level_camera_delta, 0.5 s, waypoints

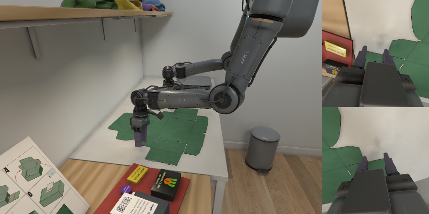R 46 526 1204, 5 99 14, 32 -15 94, 48. L -105 526 757, -5 99 -15, 31 16 94, 48. Base. Camera 582, -1 42 91, 100 3 0

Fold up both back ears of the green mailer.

R498543494500500500500 L501543504500501500500 B500500500
